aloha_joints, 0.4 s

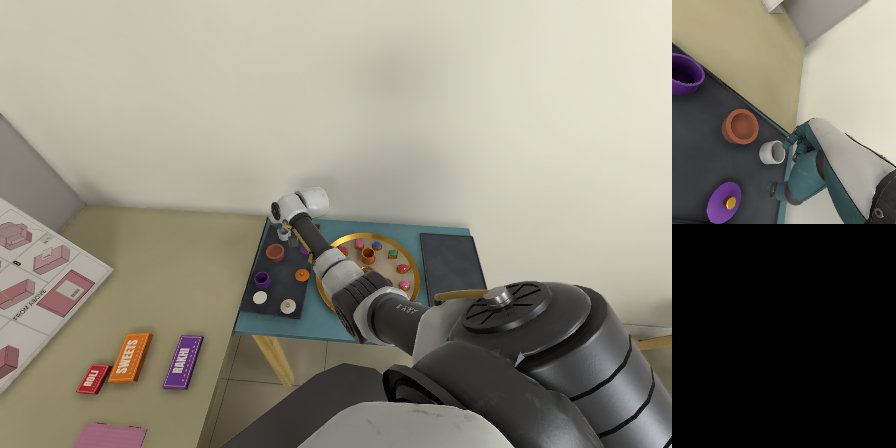R joints 29 6 61 20 -52 -51, 610 -265 835, 18 -24 -95, 80 60 0, 33, tips 15 13 124, 15 80 125, 7 43 74, -10 40 66, -21 39 59. Torso joints 449. Base. Head -36 50. Camera 55 -48 1547, 52 -37 -77, -58 -81 0
[0.514, 0.099, 1.065, 0.343, -0.916, -0.885, 0.35, 0.015, 0.013, 0.124, 0.015, 0.080, 0.125, 0.007, 0.043, 0.074, -0.010, 0.040, 0.066, -0.021, 0.039, 0.059, 0.449, 0.000, 0.000, 0.000, -0.623, 0.872]

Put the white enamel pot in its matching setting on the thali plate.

[0.566, 0.046, 0.960, 0.233, -0.827, -0.830, 0.35, 0.015, 0.013, 0.124, 0.015, 0.080, 0.125, 0.007, 0.044, 0.073, -0.010, 0.040, 0.065, -0.021, 0.040, 0.059, 0.449, 0.000, 0.000, 0.000, -0.623, 0.872]
